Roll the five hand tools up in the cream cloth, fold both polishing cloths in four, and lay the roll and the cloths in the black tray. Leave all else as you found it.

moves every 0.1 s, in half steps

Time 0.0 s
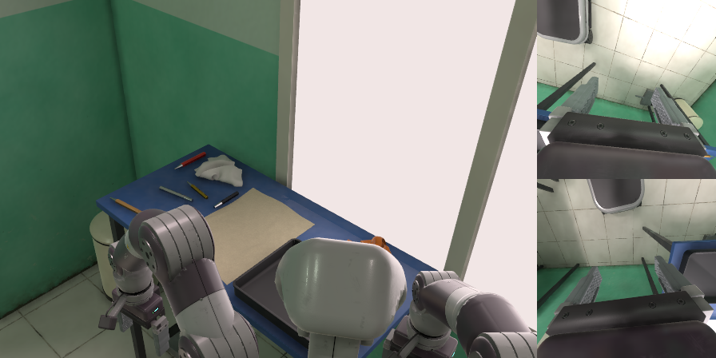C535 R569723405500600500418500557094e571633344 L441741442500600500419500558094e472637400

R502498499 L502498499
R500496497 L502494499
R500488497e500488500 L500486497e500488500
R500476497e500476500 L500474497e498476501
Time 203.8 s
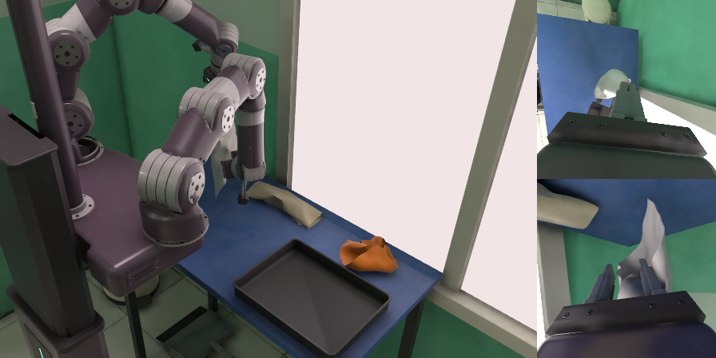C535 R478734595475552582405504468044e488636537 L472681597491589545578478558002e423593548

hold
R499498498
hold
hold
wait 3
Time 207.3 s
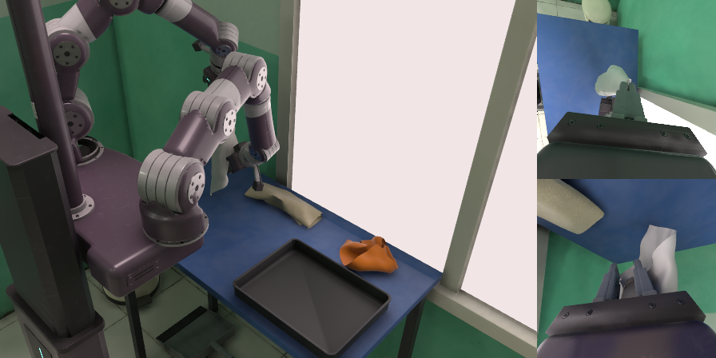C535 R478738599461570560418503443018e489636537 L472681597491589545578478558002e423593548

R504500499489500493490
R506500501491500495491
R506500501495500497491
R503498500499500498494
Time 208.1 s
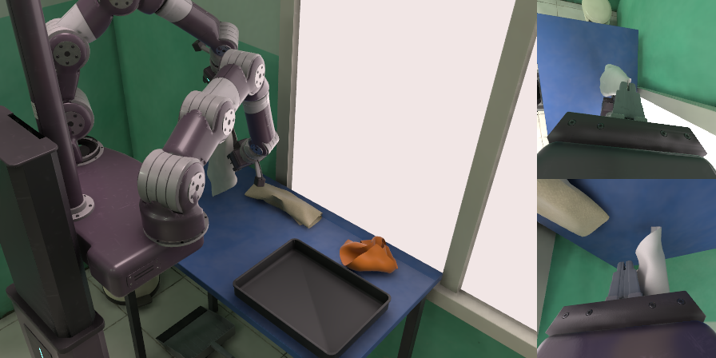C535 R479738600464574556418503443002e488634538 L472681597491589545578478558002e423593548

hold
hold
hold
hold
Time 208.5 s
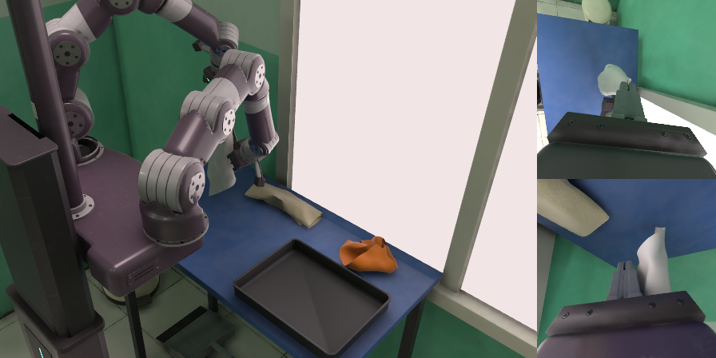C535 R479738600464574556418503443002e488634538 L472681598491589545578478558002e423593548

hold
hold
hold
hold
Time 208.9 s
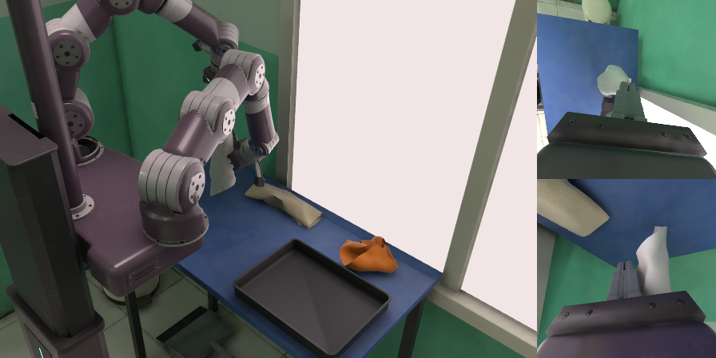C535 R479738600464574556418503443002e488634538 L472681598491589545578478558002e423593548

hold
hold
L498500497496498495500
L496502498493498491500
L492506499486498485500
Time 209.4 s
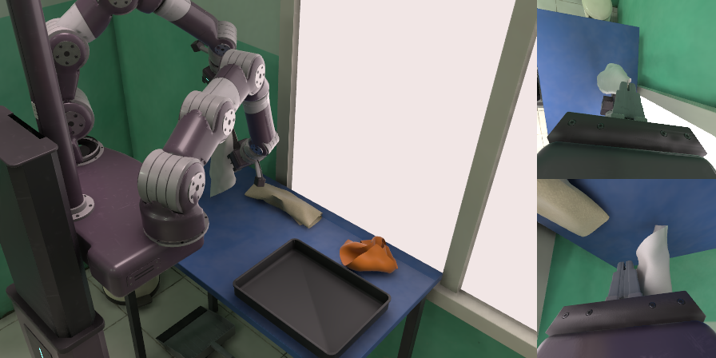C535 R479738600464574556418503443002e488634538 L472682597494590542577477559002e422593548

L489508499481496479500
L488510497479496476500
L488510497477496474500
L489508499477496474500
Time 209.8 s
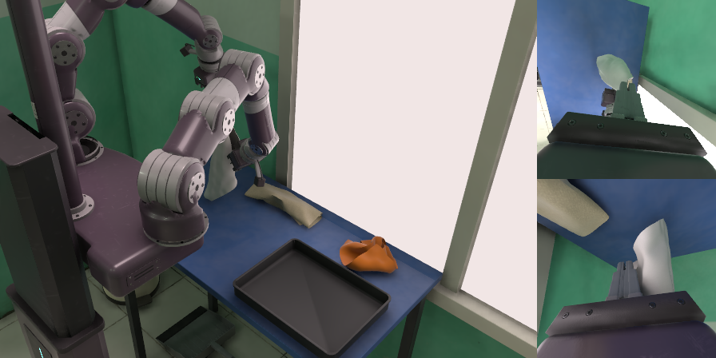C535 R479738600464574556418503443002e488634538 L469684597508596528571475565002e416591550

L489506499477496474500
L489508499476496476500
L489506499477496477500
L493504498485496484500
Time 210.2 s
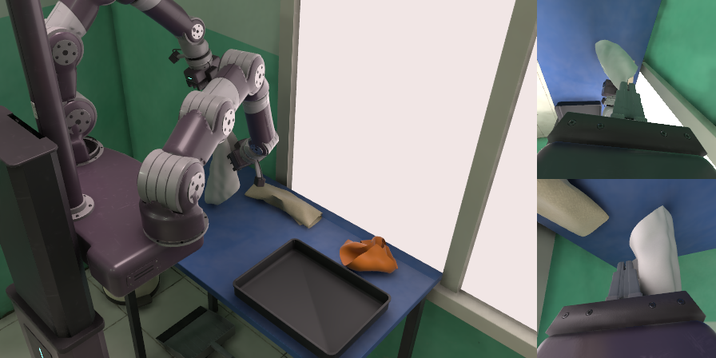C535 R479738600464574556418503443002e488634538 L467686597526596511564474572002e411590553

L496502498491498489500
hold
L498498497499500498500
hold
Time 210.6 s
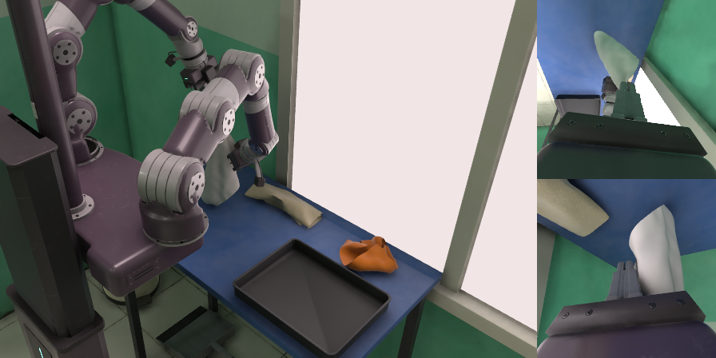C535 R479738600464574556418503443002e488634538 L466687598530595508562474574002e410590554

hold
L500498497
hold
hold
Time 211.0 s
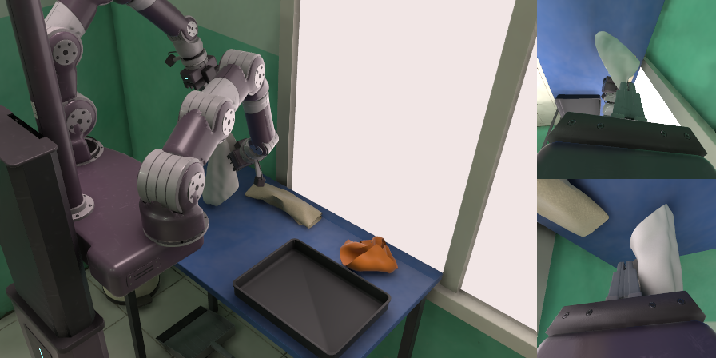C535 R479738600464574556418503443002e488634538 L466687597530595508562474574002e410590554

hold
hold
hold
hold
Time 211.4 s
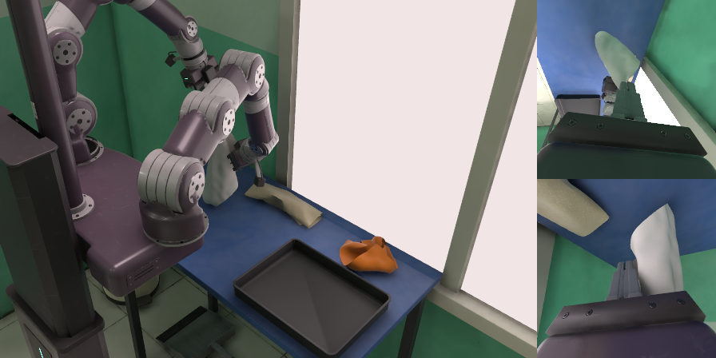C535 R479738600464574556418503443002e488634538 L467687597530595508562474574002e410590554

hold
hold
hold
hold
hold
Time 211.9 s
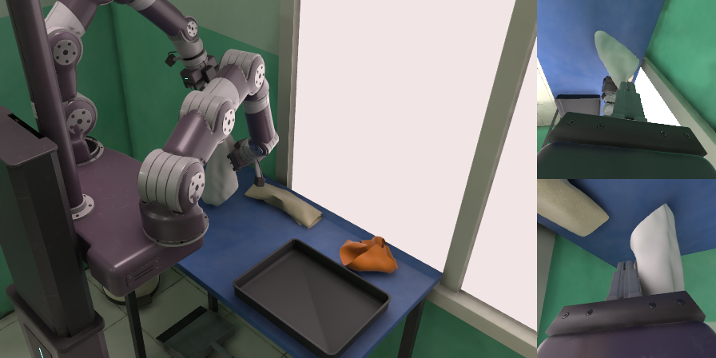C535 R479738600464574556418503443002e488634538 L467687597530595508562474574002e410590554

R503494495501502494500
R508486491503502488500
R515474486505504481500
R520466480507506474500
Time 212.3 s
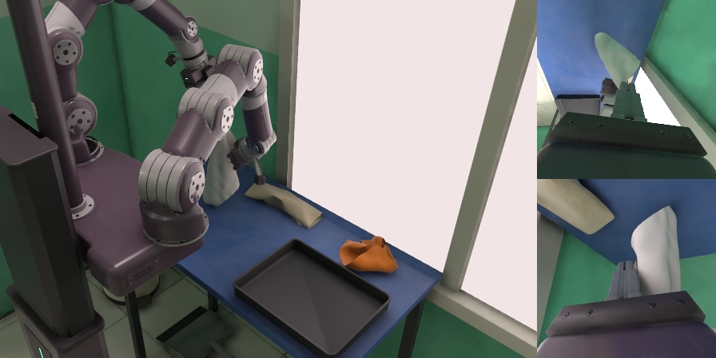C535 R481736599469576558418509444002e486630536 L467687598530595508562474574002e410590554

R524462476509506470500
R526460475508506468500
R526460475508506468500
R525460473505506468500
